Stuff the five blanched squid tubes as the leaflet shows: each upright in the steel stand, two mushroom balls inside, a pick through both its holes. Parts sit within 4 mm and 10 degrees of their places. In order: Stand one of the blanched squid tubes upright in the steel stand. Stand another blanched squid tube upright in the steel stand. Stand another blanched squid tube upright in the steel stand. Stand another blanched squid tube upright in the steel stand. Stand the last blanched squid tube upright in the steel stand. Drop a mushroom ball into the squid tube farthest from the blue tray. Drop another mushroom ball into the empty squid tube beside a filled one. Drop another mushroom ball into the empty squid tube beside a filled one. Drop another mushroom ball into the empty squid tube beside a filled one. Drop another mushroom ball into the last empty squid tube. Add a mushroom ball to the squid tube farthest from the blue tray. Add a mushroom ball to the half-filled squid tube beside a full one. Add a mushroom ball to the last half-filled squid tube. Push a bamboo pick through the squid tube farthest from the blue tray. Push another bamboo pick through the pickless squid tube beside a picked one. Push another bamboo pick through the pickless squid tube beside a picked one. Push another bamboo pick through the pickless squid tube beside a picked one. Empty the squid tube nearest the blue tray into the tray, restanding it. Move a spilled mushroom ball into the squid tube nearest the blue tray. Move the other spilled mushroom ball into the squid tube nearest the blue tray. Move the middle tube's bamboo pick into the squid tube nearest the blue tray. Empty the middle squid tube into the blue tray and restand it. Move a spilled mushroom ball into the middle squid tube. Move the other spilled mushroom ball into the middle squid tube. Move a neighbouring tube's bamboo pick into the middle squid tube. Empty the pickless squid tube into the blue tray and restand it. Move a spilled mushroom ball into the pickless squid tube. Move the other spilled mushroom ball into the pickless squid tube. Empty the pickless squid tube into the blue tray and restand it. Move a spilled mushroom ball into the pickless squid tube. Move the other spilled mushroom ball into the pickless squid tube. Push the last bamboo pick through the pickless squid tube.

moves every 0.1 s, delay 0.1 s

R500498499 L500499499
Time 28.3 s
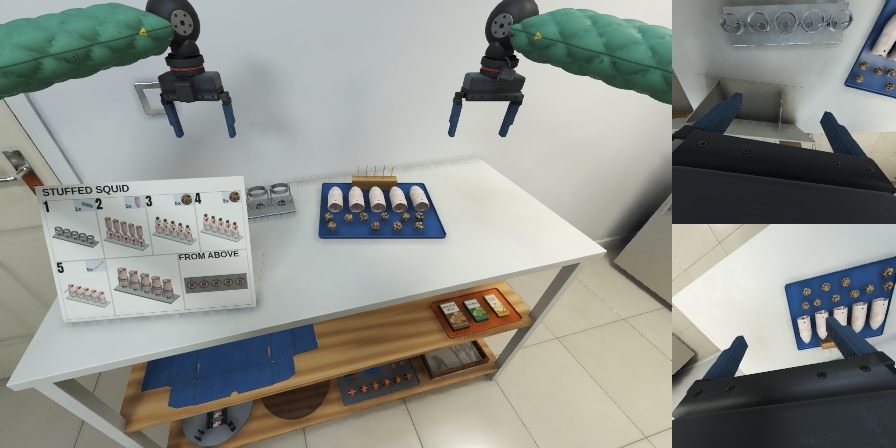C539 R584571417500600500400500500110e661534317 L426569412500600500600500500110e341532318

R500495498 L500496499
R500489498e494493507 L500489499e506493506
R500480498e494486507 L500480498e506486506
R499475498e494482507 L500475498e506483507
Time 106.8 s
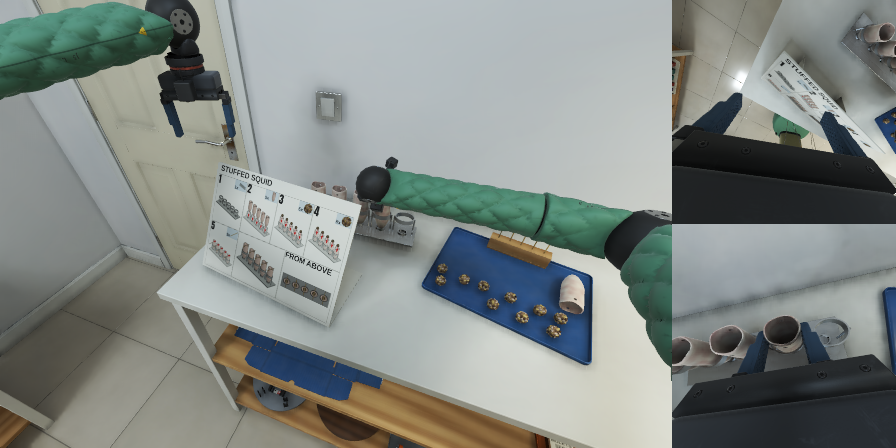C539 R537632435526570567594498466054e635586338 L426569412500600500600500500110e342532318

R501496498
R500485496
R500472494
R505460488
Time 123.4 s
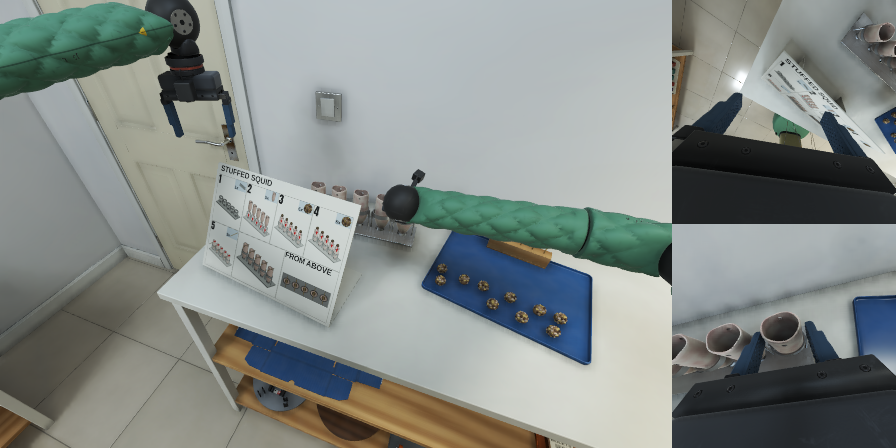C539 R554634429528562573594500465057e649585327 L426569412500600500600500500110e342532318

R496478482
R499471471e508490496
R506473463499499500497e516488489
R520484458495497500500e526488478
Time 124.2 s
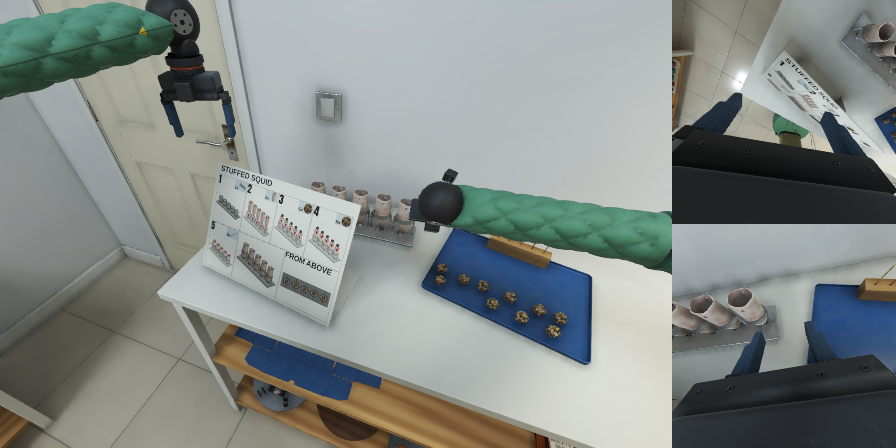C539 R564624405522571567596497472056e665577312 L426569412500600500600500500110e342532319

R540509457483491501497e532485455
R539509457483491501500e528485456
R539509457483491502500e525487455
R539509457483492502500e522489456
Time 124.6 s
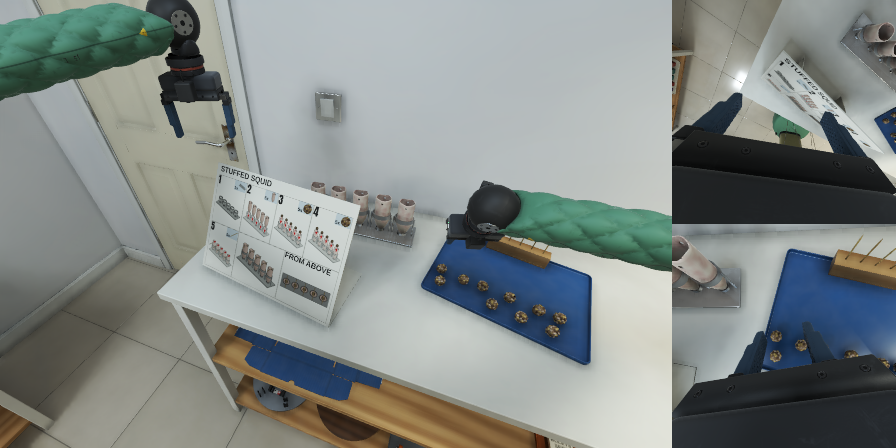C539 R581629388513585551599494486051e680571292 L426569412500600500600500500110e341532319

R540508457483492502497e520487456
R540508457483491502500
R540508456483491501500
R540508455483491501500
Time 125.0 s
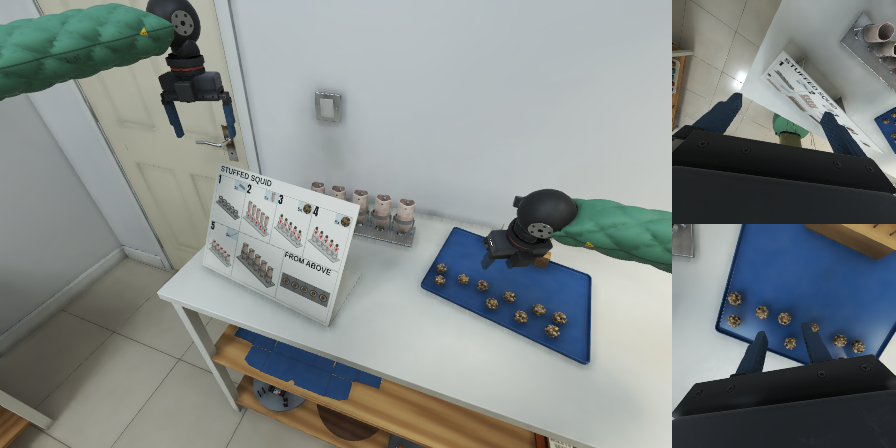C539 R597632370505595531600495499048e689566271 L426569413500600500600500500110e341532319

R539507456484492501497
R540507456484492501500
R538507459486493501500
R532514466491495501500
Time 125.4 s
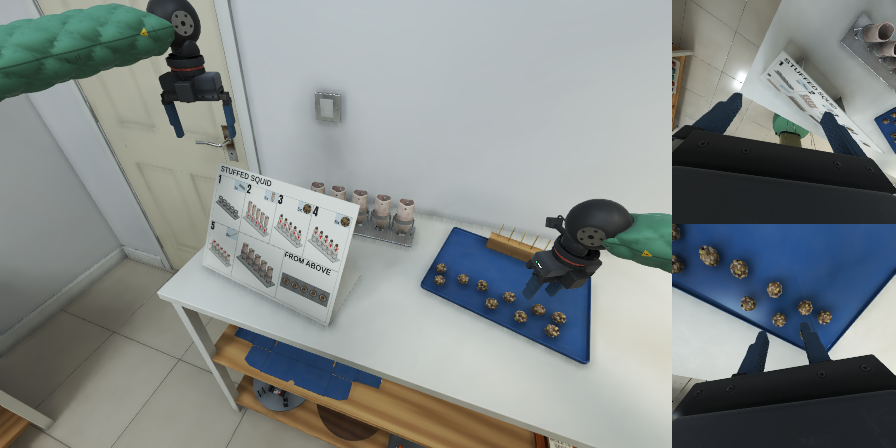C539 R616636350501600507599498514045e694561252 L426569413500600500600500500110e341532320

R525520474495498501500
R513519486
R504514495
R500506499500500499500
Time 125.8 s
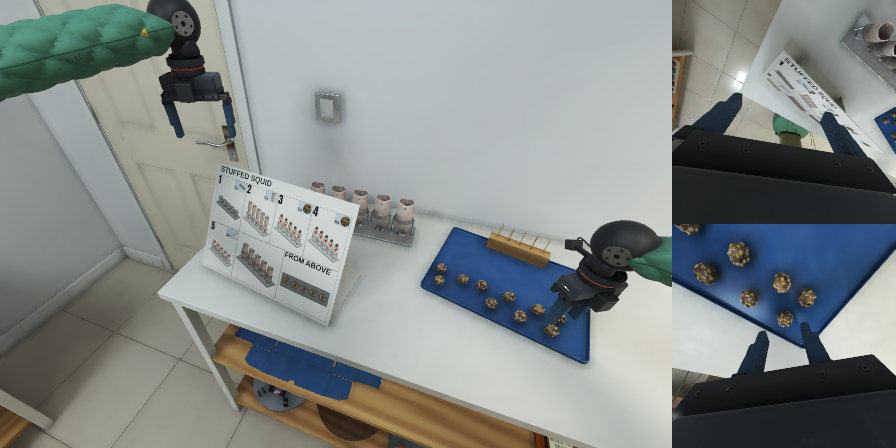C539 R624644341499600500598501518045e695559241 L426569413500600500600500500110e341532320

R499501499
hold
hold
hold
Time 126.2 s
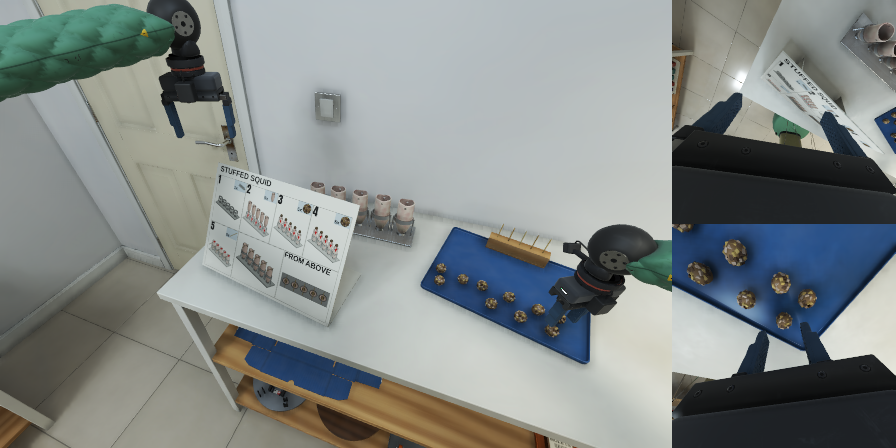C539 R625646341500600500598500517045e696559241 L426569413500600500600500500110e341532320

hold
R498498500
hold
R498498500
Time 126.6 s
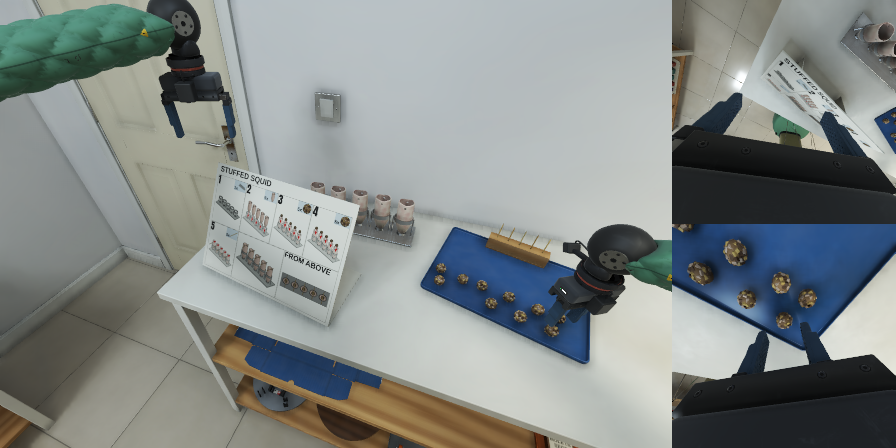C539 R624646341500600500598500517045e695559241 L426569413500600500600500500110e341532320

hold
hold
hold
R500509499500500500497
R500520499
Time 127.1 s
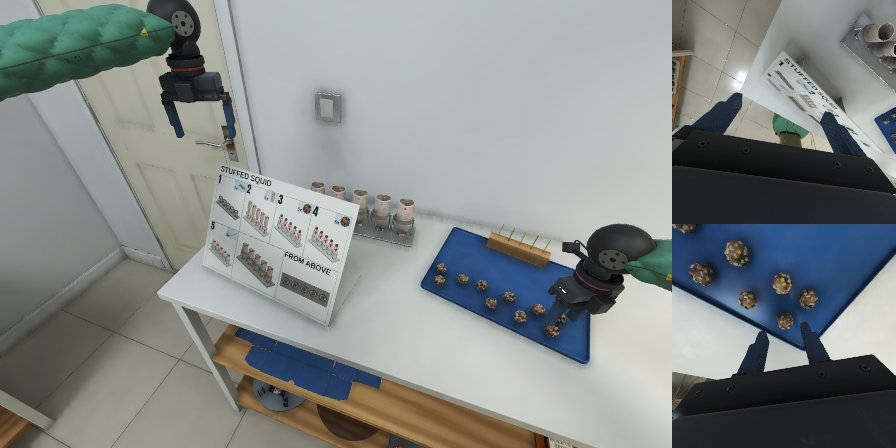C539 R624646341500600500598500517045e696560241 L426569413500600500600500500110e341532320

R500525499
R499521499500500500497
R499512499
R499504498500500500497
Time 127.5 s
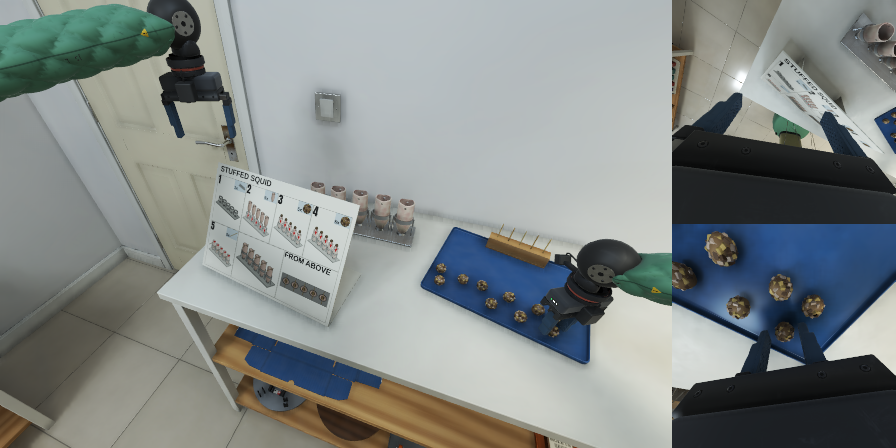C539 R624656341500600499598500517039e695561243 L426569413500600500600500500110e341532320

hold
R499498499501500500497
hold
R499499499500500500497
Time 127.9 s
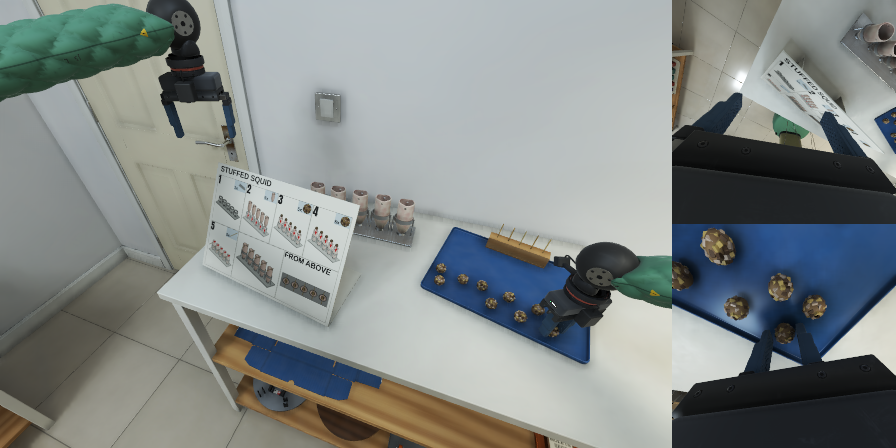C539 R624656341500600500598500517033e695562244 L426569413500600500600500500110e341532320

hold
R499498499500500500497
hold
R499498499500500499497
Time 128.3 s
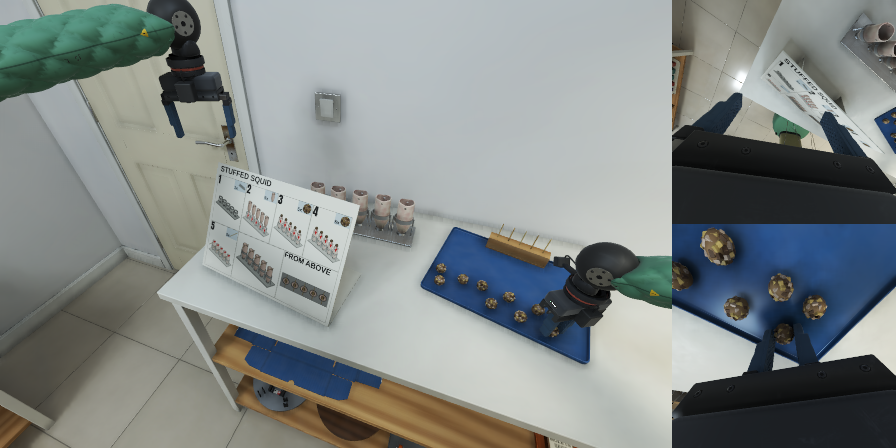C539 R624656341499600500598501517027e695562244 L426569413500600500600500500110e341532320

hold
hold
R500501499
R500503499
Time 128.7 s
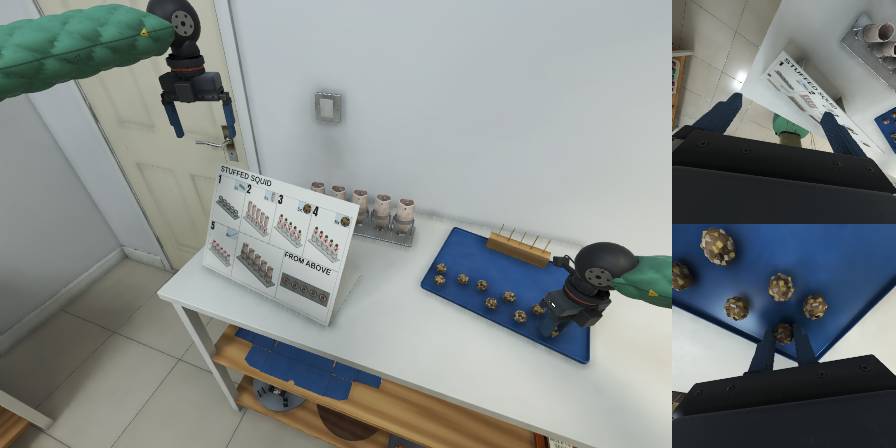C539 R624657341500600500598500517026e695562244 L426569413500600500600500500110e341532320

R499502499500500500496
R499502499500500500509
hold
hold
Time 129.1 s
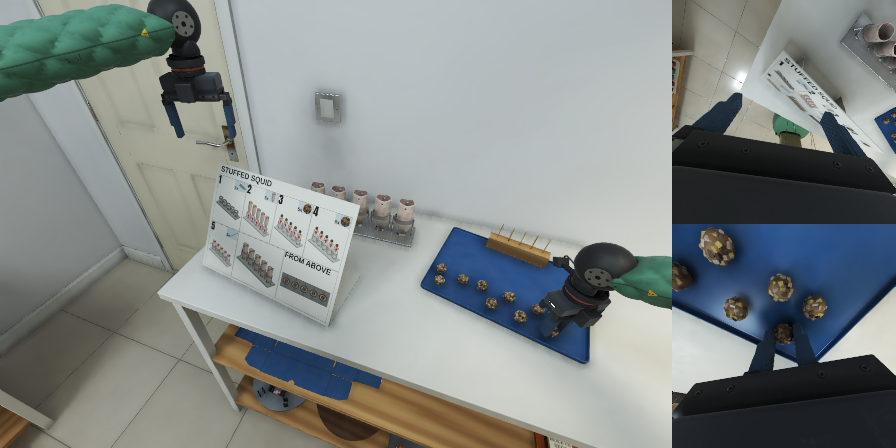C539 R625657342500600500598500517025e695562244 L426569413500600500600500500110e342532320

hold
R499501499500500500509
hold
hold
R499487499
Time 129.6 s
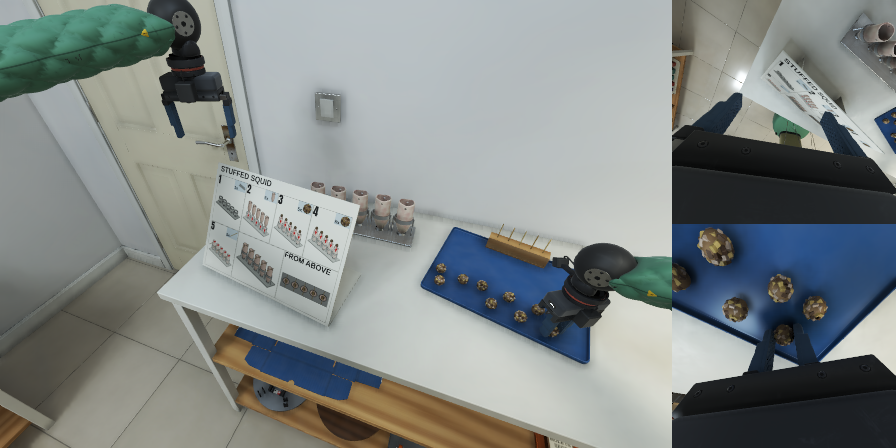C539 R624657342500600500598500517026e695562244 L426569413500600500600500500110e341532320

R497473500
R487463508500499500500
R476462518
R465473527500497500500e492508548
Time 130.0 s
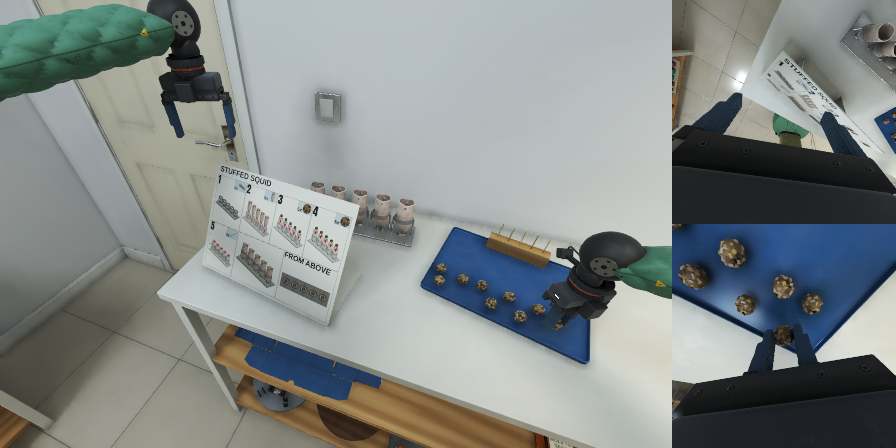C539 R622648343500600500598500518026e695561244 L426569413500600500600500500110e341532320

R458484533500494500500
R455489536500492500500
R455490535500490500500
R456489533501489500500
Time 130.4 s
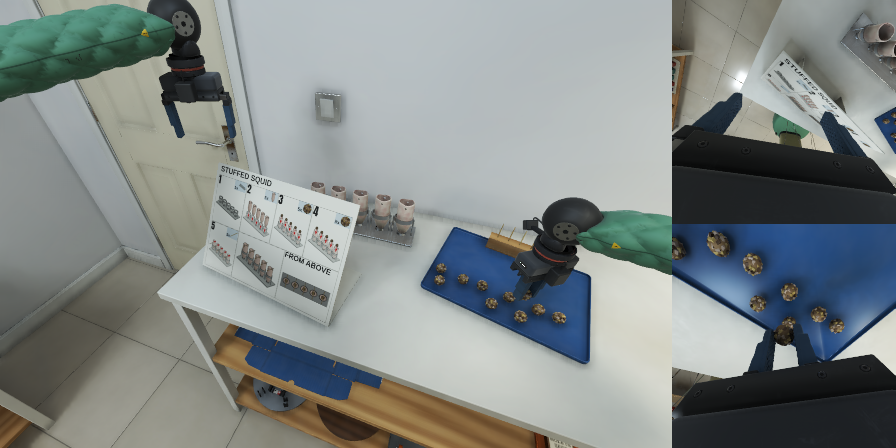C539 R606640356500600499597500525026e691565265 L426569413500600500600500500110e342532320

R455489532501489500500e476507560
R455490533500490500500e473507560
R456489534500489500500e470508558
R455489535501489500500e467507557
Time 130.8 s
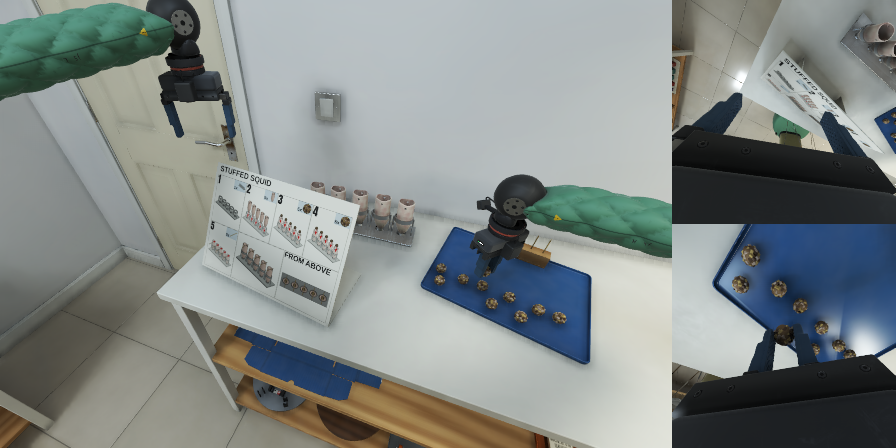C539 R588636370500600499592500540026e682568287 L426569413500600500600500500110e341532319

R456490535501489500500
R455490534500489500500
R456489533500489500500
R455489534501489500500
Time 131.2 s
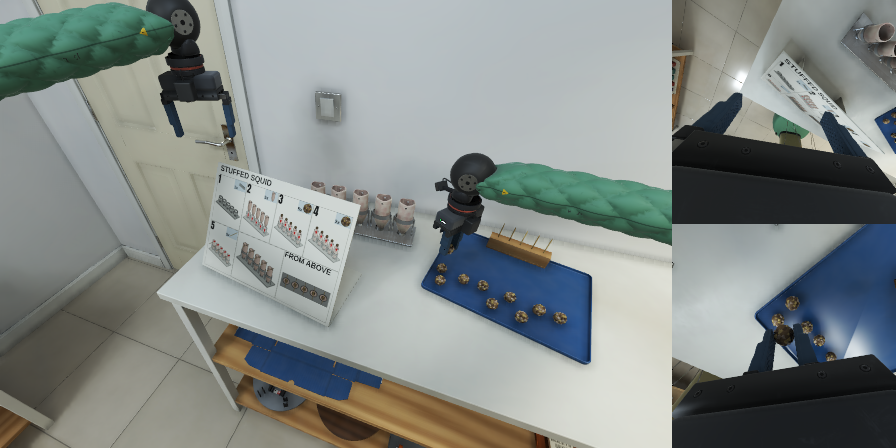C539 R570633385500600499584500554026e670569308 L426569412500600500600500500110e342532319

R456489534501489500500
R456489534501489500500e455499545
R456490534501489500500e455496542
R456490535501489500500e453498540
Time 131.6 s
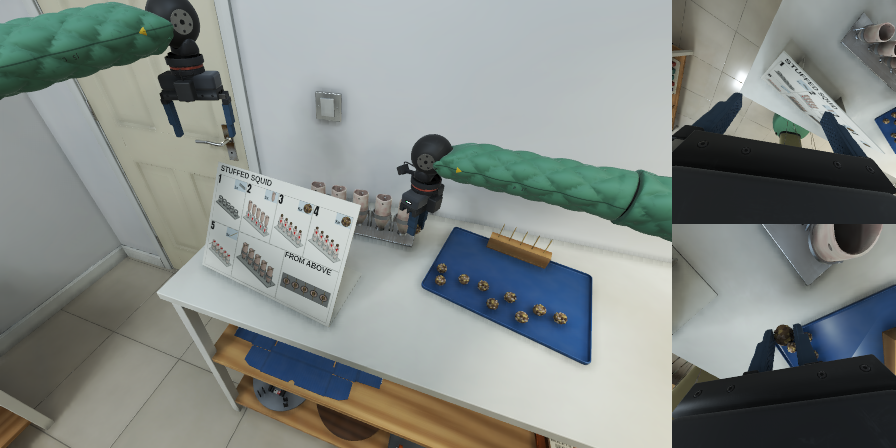C539 R551629400501600499574500567026e654569326 L426569412500600500600500500110e342532318

R457490535500489500500
R457489534500489500500
R456489534501489500500
R457489533501490501500
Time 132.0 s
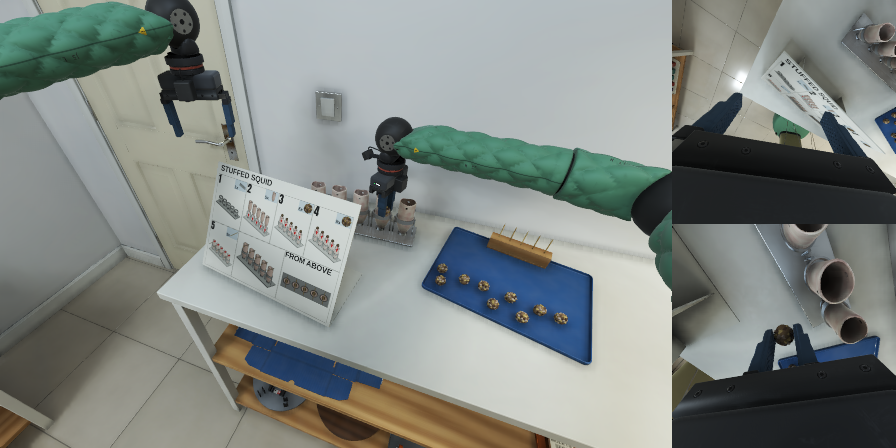C539 R535625413501600499564500577026e635567341 L426569412500600500600500500110e342532318

R458489534501489501500
R458490534501489500500
R457490534501489500500
R458490534501490500500
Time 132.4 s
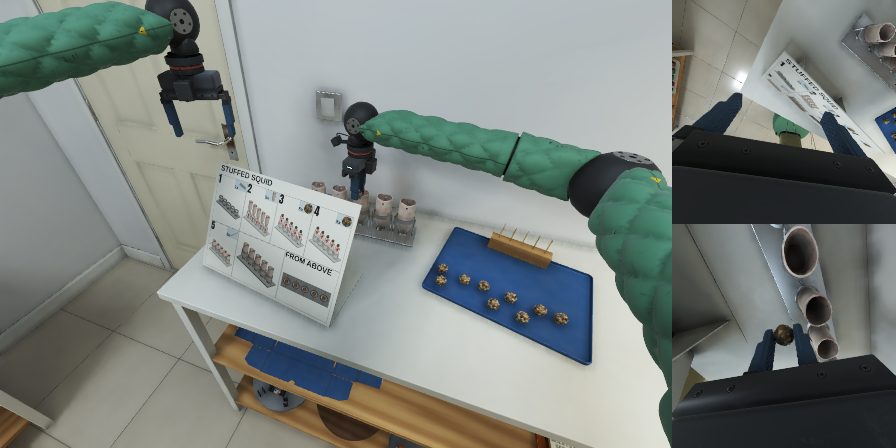C539 R514621430501600499549500587026e614566352 L426569412500600500600500500110e342532318

R458489534501490500500
R457489535501492500500
R459493533501495500500
R470505524
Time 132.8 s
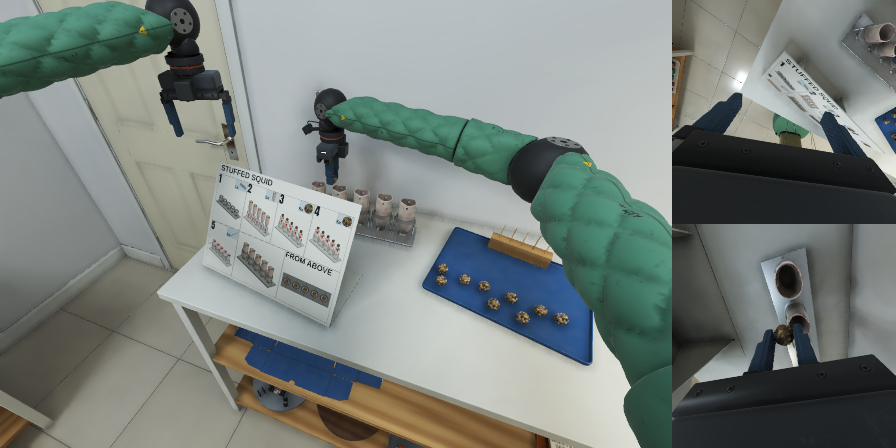C539 R496617445501600499536501593026e591563360 L426569412500600500600500500110e342532318

R482516515
R495518506501500501500
R500513501
R503507499
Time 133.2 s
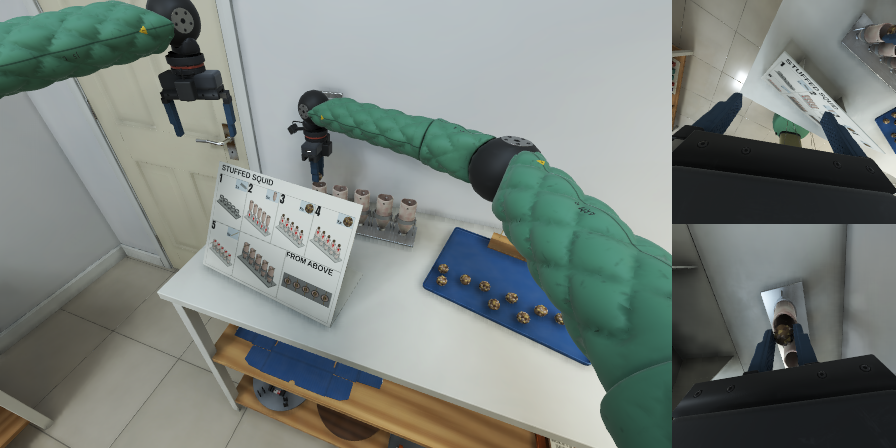C539 R486622452501600499534500594026e577564362 L427569412500600500600500500110e343531318

R501504498
R501503498
R501502499
hold
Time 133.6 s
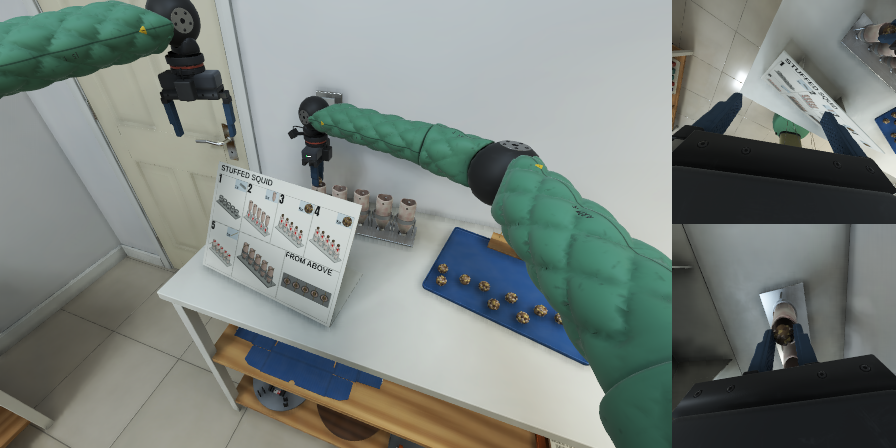C539 R486625452500600500534500594026e577566362 L427569411500600500600500500110e342531318

R501499499
hold
hold
hold
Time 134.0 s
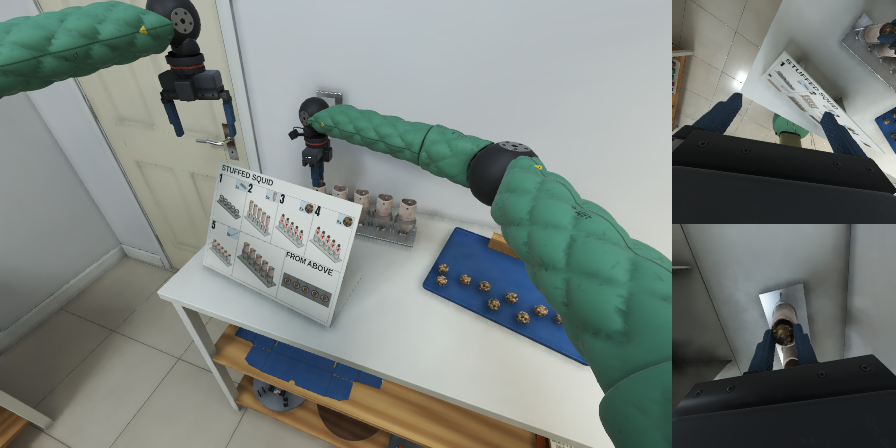C539 R487626452501600500534500594026e577566362 L427569412500600500600500500110e343531318

hold
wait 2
R502498498
R503498498
hold
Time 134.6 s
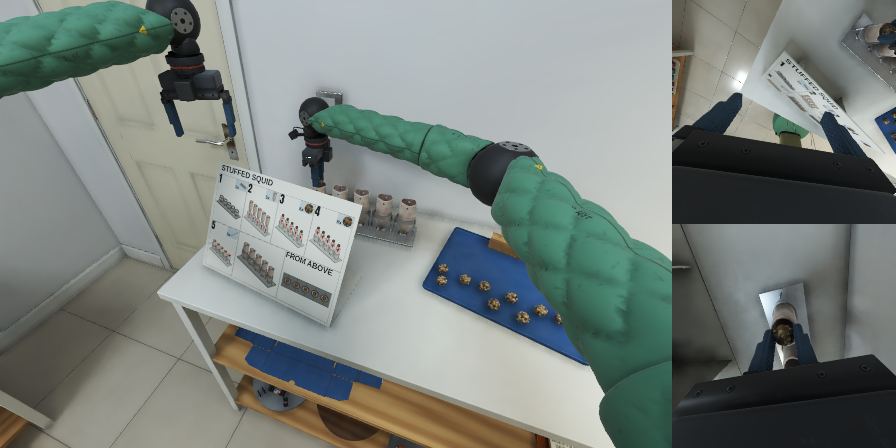C539 R487626452501600500534500594026e577566362 L427569412500600500600500500110e343531318

hold
R501499498
hold
R501498498500500500510
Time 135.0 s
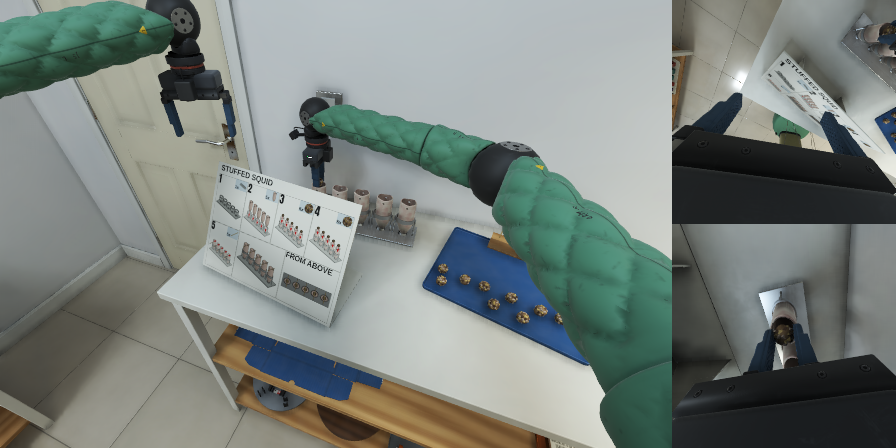C539 R487626452501600500534500594026e577566362 L427569412500600500600500500110e343531318

R501498499
hold
hold
R501491498
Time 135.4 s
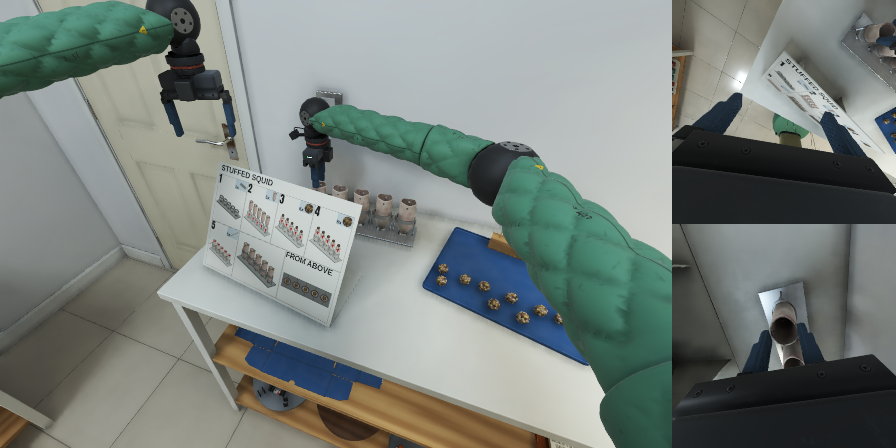C539 R487626452501600500534500594036e577566362 L427569412500600500600500500110e343531318

R501479498
R511474492
R527481479
R542491470
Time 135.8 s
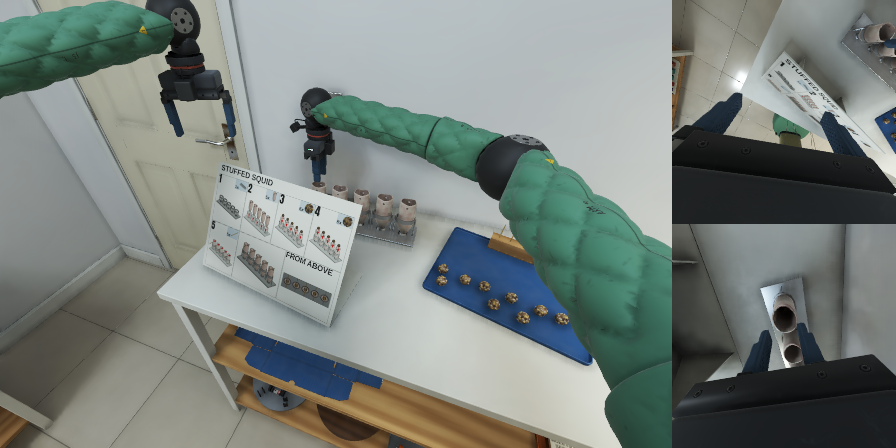C539 R490619450501600500534500594036e580563362 L427569411500600500600500500110e343531318

R549496466
R547499467500500500503
R547501466
R546502466499500500500
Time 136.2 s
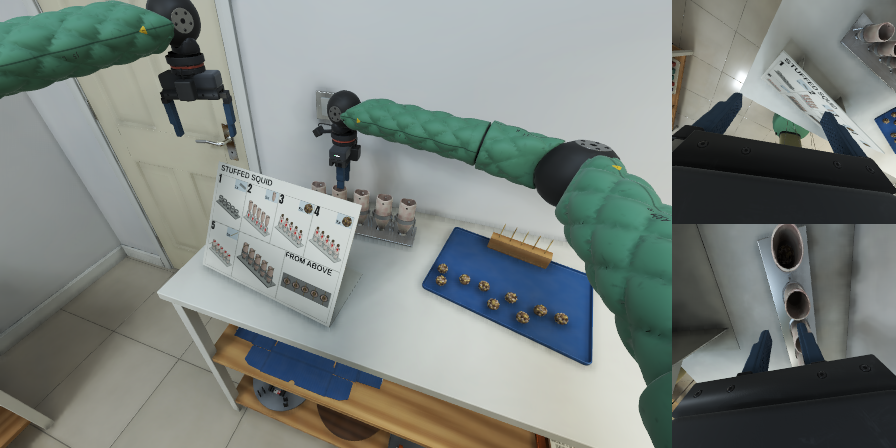C539 R508618437501600501534499594039e604563356 L427569412500600500600500500110e342531318

R548504465
R547506466
R547507466
R547509466
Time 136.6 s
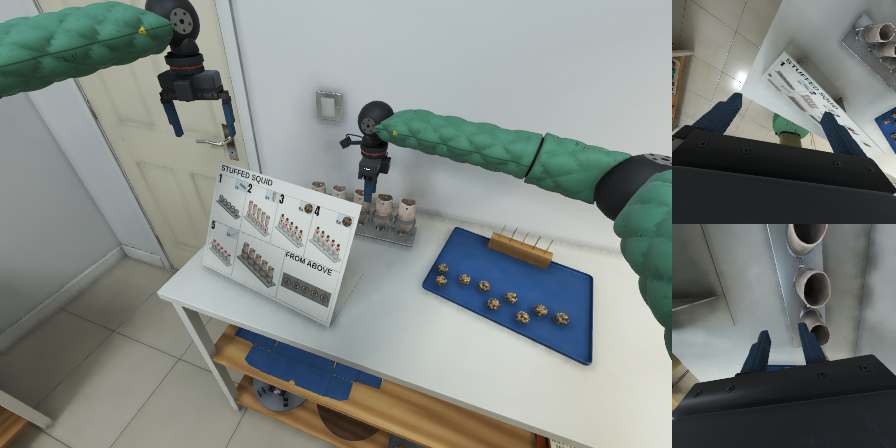C539 R528620423501600501534499594039e626565347 L426569412500600500600500500110e342532318

R546511466
R547513466499500500503e539507471
R546513467e537506470
R545515467e535506469
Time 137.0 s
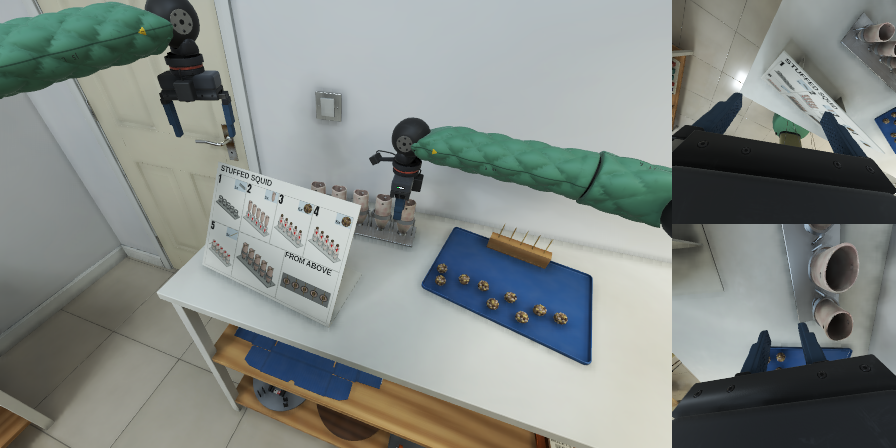C539 R546625409501600500534500594039e645567334 L426569412500600500600500500110e342532318

R544517468e533508468
R545519468e533506466
R543519469
R537522472
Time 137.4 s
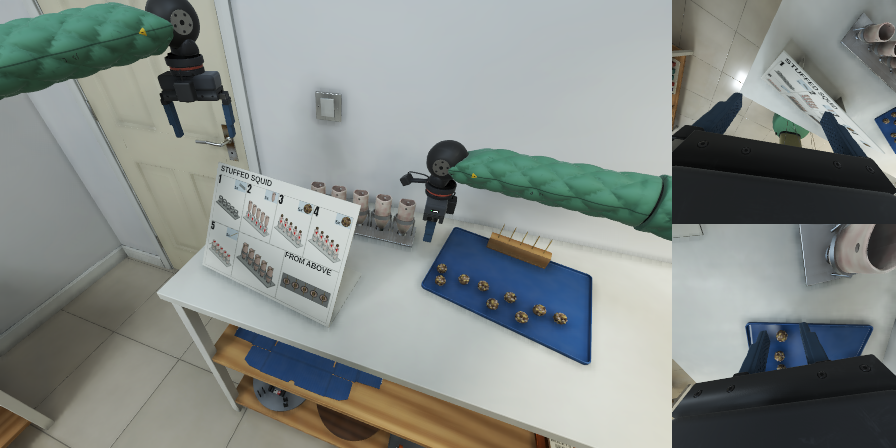C539 R565633396501600500534500594042e661568319 L426569412500600500600500500110e341532318

R527526479
R516526487500500500500
R507520495
R501511499
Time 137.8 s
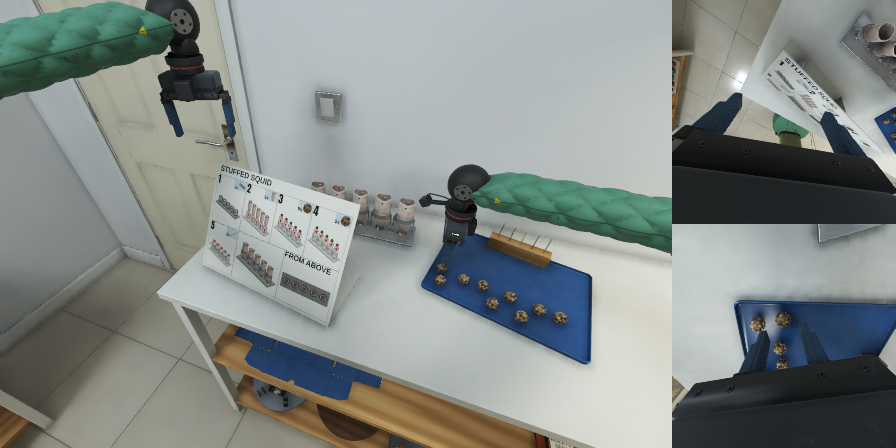C539 R575644389500600500534500594042e670572308 L426569412500600500600500500110e341532319

hold
hold
hold
R500498498
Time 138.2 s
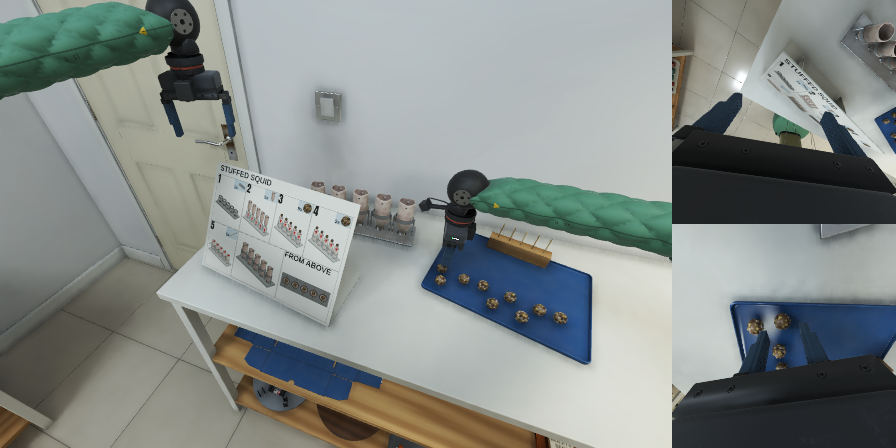C539 R575646389500600500534500594042e670573307 L426569412500600500600500500110e342532318

hold
hold
R498499500
hold
